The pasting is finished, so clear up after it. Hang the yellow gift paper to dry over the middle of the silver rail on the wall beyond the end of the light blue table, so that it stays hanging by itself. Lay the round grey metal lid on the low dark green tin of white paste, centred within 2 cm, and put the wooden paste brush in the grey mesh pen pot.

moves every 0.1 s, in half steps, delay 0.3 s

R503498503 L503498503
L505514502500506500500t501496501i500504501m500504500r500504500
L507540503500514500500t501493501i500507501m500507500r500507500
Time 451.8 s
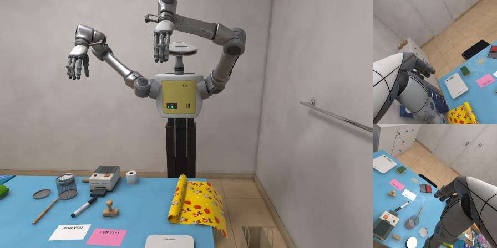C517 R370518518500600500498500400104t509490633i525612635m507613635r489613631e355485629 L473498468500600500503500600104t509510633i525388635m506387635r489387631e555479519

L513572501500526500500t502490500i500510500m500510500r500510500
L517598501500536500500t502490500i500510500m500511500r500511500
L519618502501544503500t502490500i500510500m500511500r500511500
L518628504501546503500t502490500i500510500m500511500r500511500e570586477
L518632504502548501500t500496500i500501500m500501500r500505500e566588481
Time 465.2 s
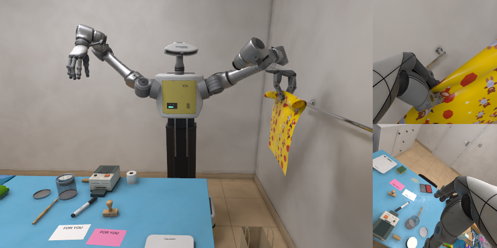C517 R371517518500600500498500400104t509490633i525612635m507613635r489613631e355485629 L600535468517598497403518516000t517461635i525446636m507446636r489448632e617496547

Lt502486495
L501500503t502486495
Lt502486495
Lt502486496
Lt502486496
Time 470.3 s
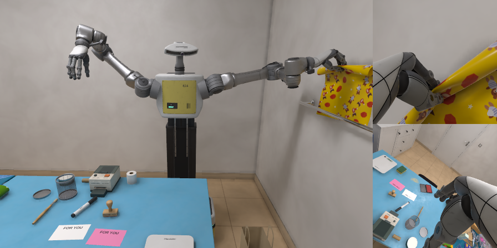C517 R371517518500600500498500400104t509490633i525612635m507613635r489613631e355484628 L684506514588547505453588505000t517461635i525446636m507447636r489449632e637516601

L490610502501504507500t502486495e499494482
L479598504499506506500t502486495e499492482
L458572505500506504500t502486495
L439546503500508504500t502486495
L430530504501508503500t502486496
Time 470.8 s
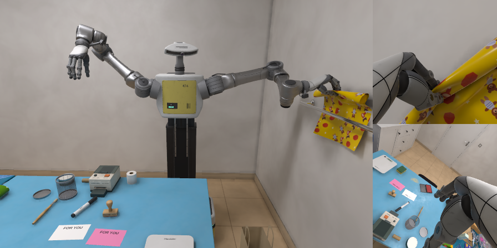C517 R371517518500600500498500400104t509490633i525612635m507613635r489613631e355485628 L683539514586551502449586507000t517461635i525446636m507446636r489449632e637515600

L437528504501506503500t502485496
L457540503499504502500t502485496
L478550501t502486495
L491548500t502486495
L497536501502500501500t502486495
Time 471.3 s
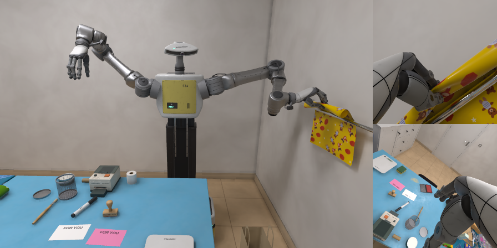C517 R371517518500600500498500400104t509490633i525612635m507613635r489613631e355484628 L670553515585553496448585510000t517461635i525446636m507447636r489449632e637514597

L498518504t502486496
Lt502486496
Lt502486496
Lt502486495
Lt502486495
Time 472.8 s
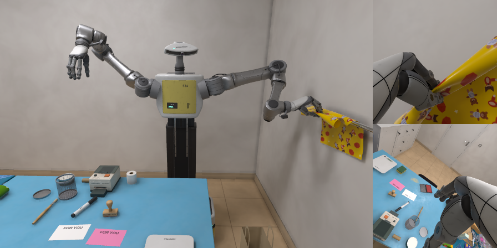C517 R371517518500600500498500400104t509490633i525612635m507613635r489613631e355484628 L667564515585553496447584511000t517461635i526446636m507446636r489449632e637514591

Lt502486495
Lt502486495
Lt500493498i499500500m500498500r499493501
Lt497515501i502477504m500475503r499472503
Lt494535500i501456501m500456501r500453501
Lt493541499i501459500m499457499r501461499
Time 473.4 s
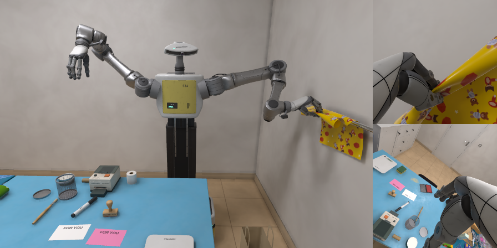C517 R371517518500600500498500400104t509490633i525612635m507613635r489613631e355484628 L667564515585553496447584511000t517461635i525446636m507446636r489449632e637514591

Lt496528498i498476497
Li498487497m499488498r500489497
Lm500496499
hold
Lr500498500
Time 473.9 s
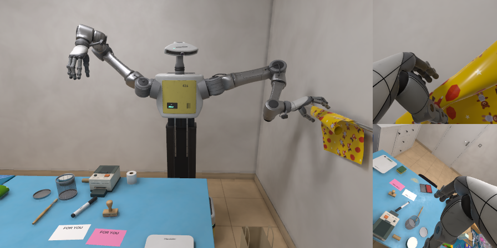C517 R371517518500600500498500400104t509490633i525612635m507613635r489613631e355484628 L667564515585553496447584511080t511498635i526403637m507401636r489402633e637514591

hold
hold
hold
hold
hold
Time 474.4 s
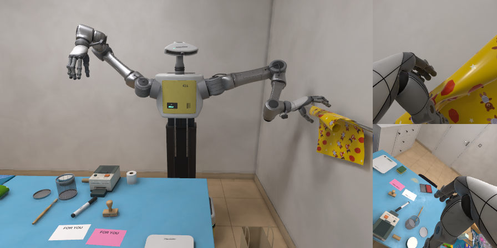C517 R371517518500600500498500400104t509490633i525612635m507613635r489613631e355484628 L667564515585553496447584511089t510501634i525396635m506397635r489396631e637514591

hold
hold
hold
hold
hold
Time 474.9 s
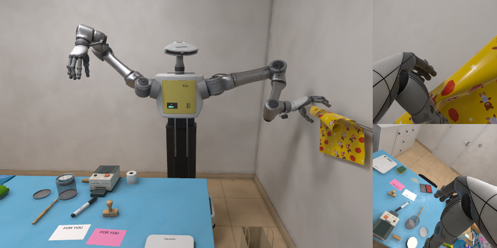C517 R371517518500600500498500400104t509490633i525612635m507613635r489613631e355484628 L667564515585553496447584511089t510501634i525396635m506397635r489396631e637514591

hold
R489520495t500501500i500499500m500499500r500499500 L481494489499508502500t500501500i500499500m500499500r500499500
R480544486t501504501i500496501m500495500r500496500 L460492473497518503500t499504500i500496500m500495500r500496500
R464572477t500506501m500497500r500495500 L442490458497524503500t499508500i500496501m500492500r500493500
R457592469t500516503i500491502m500494500 L433490450497528503500t499507499i500493500m500492500r500492500
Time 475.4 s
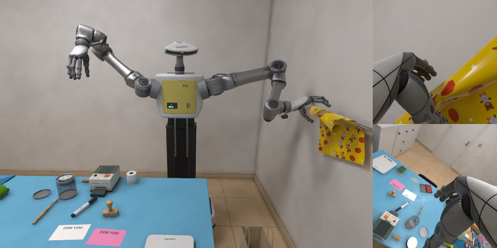C517 R371517518500600500498500400104t509490633i525612635m507613635r489613631e355484628 L667564515585553496447584511089t510501634i525396635m506397635r489396631e637514591

R452604465t500501500i500499500m500499500 L429488448496530505500r500495500
R450608464t500505500i500498500m500498500 L428488450496532505500i500497499
R450612464497500501500t499493498i500503499m500501500 L432488452496532505500t500501500
R450612464 L435490453496530505500
R450612464 L449492462496524505500
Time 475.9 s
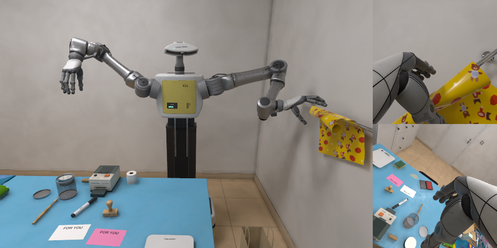C517 R362536511501600501498501400088t510501636i525604637m506607635r489608631e352486624 L652562503580555477448583520104t509509633i525389635m507388635r489387631e637514587

R448612464 L464494473498516504500
R448612464 L482496487499510502500
R450610464
R450610464
R450612464
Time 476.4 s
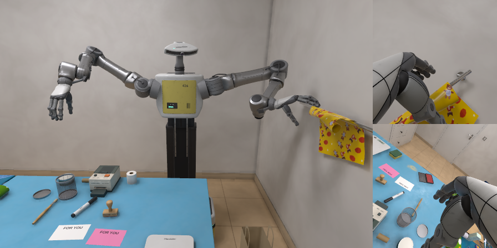C517 R351563502501600501498501400097t509495634i525607636m506608635r489608631e345494612 L637560492571557459451582529104t509510633i525388635m507387635r489387631e637514583

R449612462497502503500
R449612462
R449610462
R448610464
R454600466
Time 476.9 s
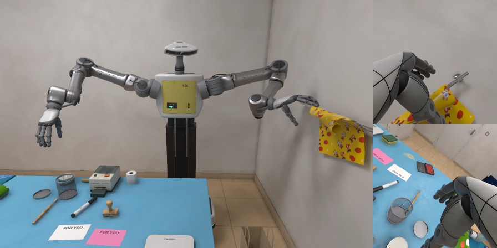C517 R336595491501600500498500400097t509495634i525607636m506608635r489608631e335512599 L636560491570558457451582530104t509510633i525388635m507387635r489387631e637514583

R459588470
R469564477
R480540486
R490516493
R496504500
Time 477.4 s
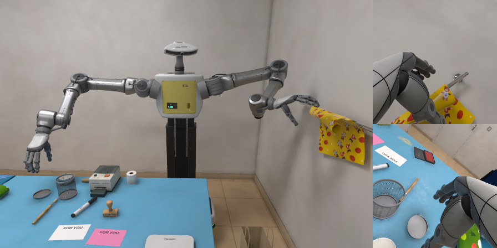C517 R325620483501600500498500400097t509495634i525607636m506608635r489608631e332535587 L636560491570558457451582530104t509510633i525388635m507387635r489387631e637514584

hold
hold
hold
hold
R501496503
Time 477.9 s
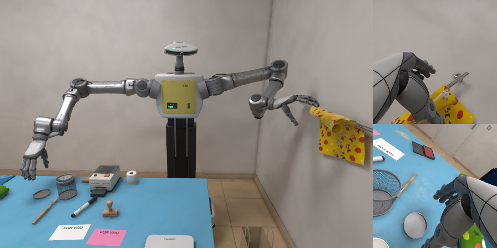C517 R321628480500600499497499400097t509495634i525607636m506608635r489608631e332540585 L636560491570558457451582530104t509510633i525388635m507387635r489387631e637514584

hold
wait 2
R501516498
R501538492
R499562487
R498570484
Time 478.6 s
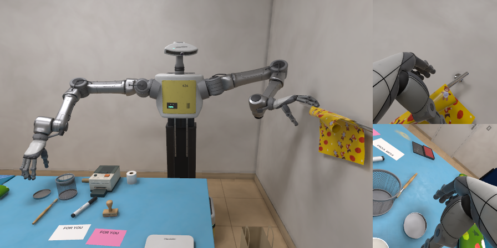C517 R321628480500600499497499400097t509495634i525607636m506608635r489608631e332540585 L636560491570558457451582530104t509510633i525388635m507387635r489387631e637514584

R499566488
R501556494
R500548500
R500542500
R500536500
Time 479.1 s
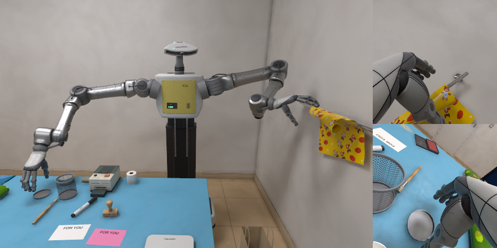C517 R321643476500600499497499400097t509495634i525607636m506608635r489608631e333552580 L636560490570558457451582530104t509510633i525388635m507387635r489387631e637514584

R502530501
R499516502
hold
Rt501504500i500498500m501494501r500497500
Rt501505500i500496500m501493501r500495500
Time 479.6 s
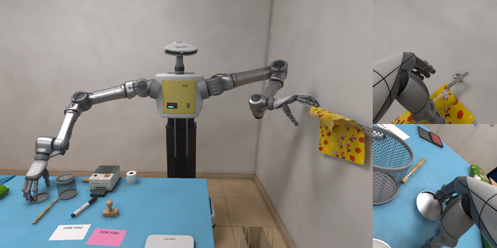C517 R321653476500600499497499400097t509495634i525607636m506608635r489608631e335560577 L636560491570558457451582530104t509510633i525388635m506387635r489387631e637514584

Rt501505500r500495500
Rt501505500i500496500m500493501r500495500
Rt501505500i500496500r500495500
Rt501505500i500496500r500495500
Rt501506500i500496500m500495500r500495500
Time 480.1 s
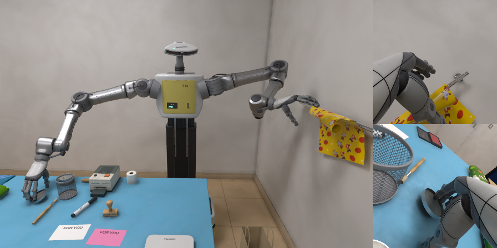C517 R321653475499600497497497400091t510499634i525605636m506608634r489604631e335561577 L636560491570558457451582530104t509510633i525388635m506387635r489387631e637514583

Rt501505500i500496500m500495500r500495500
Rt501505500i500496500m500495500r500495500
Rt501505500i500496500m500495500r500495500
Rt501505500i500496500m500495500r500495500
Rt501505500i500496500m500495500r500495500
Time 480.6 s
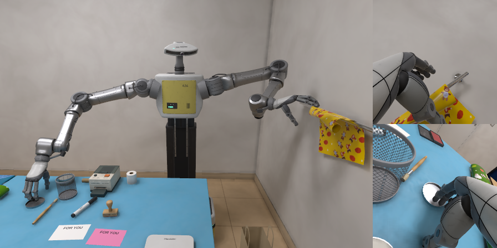C517 R321655476500600499497499400075t512507634i525598636m506599635r489596631e335561577 L636560491570558457451582530104t509510633i525388635m507387635r489387631e637514584

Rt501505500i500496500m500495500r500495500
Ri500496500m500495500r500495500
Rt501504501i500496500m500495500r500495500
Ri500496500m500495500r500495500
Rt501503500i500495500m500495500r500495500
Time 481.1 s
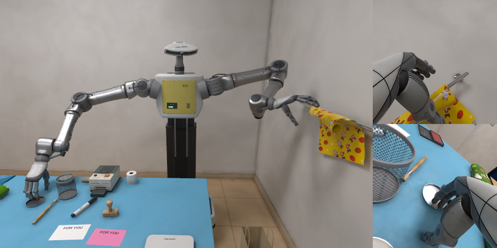C517 R321655476500600499497499400061t513514634i525592636m506592635r489588631e335561577 L636560491570558457451582530104t509510633i525388635m507387635r489387631e637514584

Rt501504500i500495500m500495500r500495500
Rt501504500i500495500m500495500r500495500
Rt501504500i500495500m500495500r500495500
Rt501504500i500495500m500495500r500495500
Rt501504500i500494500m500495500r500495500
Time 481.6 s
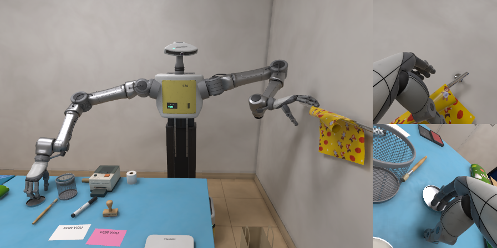C517 R321654476500600499497499400049t513519634i525585636m506584635r489581631e335561577 L636560491570558457451582530104t509510633i525388635m507387635r489387631e637514584

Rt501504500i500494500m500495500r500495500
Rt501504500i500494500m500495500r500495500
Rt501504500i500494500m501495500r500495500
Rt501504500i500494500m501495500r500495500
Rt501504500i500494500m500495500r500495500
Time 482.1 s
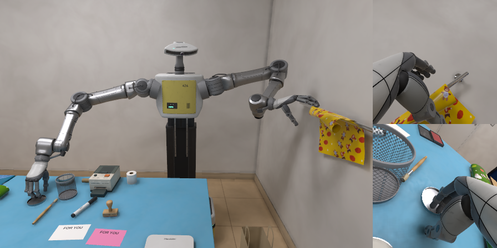C517 R321654476500600499497499400037t514525634i525578636m506577635r489574631e335561577 L636560491570558457451582530104t509510633i525388635m507387635r489387631e637514584

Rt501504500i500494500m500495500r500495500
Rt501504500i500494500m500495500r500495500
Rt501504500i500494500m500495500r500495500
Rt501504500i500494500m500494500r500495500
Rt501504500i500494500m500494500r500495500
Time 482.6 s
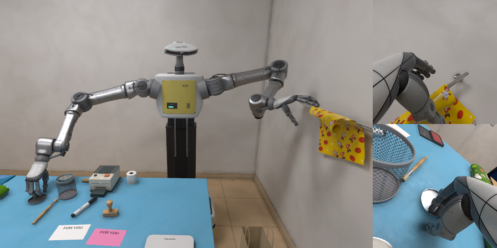C517 R321654476500600499497499400021t515531634i525568636m507569636r489565631e335561577 L636560491570558457451582530104t509510633i525388635m507387635r489387631e637514584

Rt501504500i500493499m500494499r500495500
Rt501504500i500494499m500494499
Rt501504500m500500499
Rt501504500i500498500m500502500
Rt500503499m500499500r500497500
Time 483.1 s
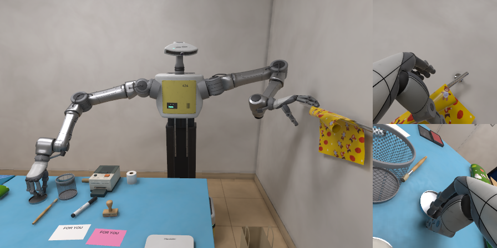C517 R321654476500600499497499400006t516537634i525559636m507561636r489557631e335561577 L636560491570558457451582530104t509510633i525388635m507387635r489387631e637514584

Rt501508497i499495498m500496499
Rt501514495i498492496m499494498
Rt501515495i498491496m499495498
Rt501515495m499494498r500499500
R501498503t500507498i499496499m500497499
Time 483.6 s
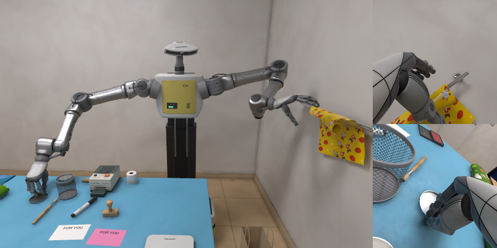C517 R321654476500600499497499400001t517540634i525555636m507560635r489554631e335561577 L636560491570558457451582530104t509510633i525388635m507387635r489387631e637514584

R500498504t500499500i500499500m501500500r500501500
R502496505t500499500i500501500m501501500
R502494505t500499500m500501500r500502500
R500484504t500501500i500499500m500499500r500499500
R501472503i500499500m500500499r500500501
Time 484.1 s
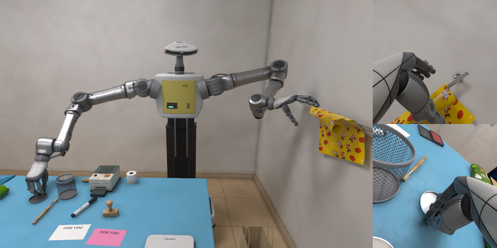C517 R321654476500600499497499400000t517541634i525555635m506558636r489552631e335561577 L636560491570558457451582530104t509510633i525388635m507387635r489387631e637514584

R502464496t500498499i500502499m500503499r500503500
R502464490t499493499i500508499m500507499r500508500e499476493
R506468481t498489500i500516501m500510500r500517501
R506474472t498488501i500516501m500512501r500518500
R507482470t498488501i500514501m500512501r500511499
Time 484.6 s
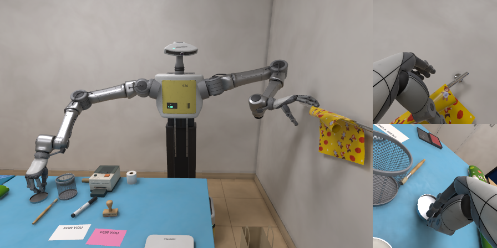C517 R321650476500600499497499400001t517540634i525555635m507560635r489553632e334557578 L636560491570558457451582530104t509510633i525388635m507387635r489387631e637514584

R507484470t498488500i500512500m500512500r500512499
R505488478t498488500i500512500m500511500r500511500
R502492490t498488500i500512500m500511500r500513500
Rt498489500i500511500m500511500r500513500
Rt498489500i500511500m500511500r500513500
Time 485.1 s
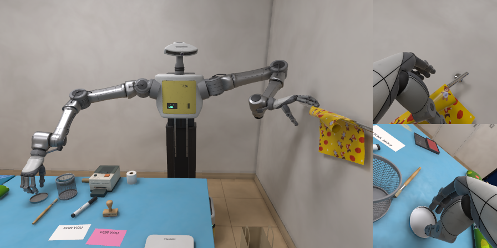C517 R322644469500600499497499400037t514524634i525576636m507577635r489573631e335556574 L636560490570558457451582530104t509510633i525388635m507387635r489387631e637514584

Rt498489500i500511500m500511500r500513500
Rt498489500i500511500m500511500r500512500
Rt498489499i500511500m500511500r500511500
Rt498490499i500510500m499510500r500510500
Rt499494500
